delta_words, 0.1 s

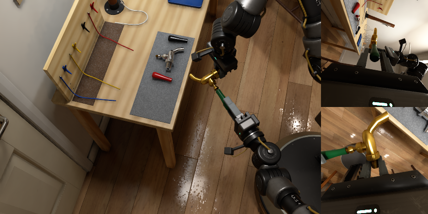R 112 1068 595, 1 100 -3, -48 3 88, 20. L 129 1065 475, -48 2 88, -9 -100 -2, 34. Camera 1231, -8 91 40, 100 8 0

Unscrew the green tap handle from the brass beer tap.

R up 1 tipaway 0 close 20 L right 0 tipnear 1 tipleft 1 close 34
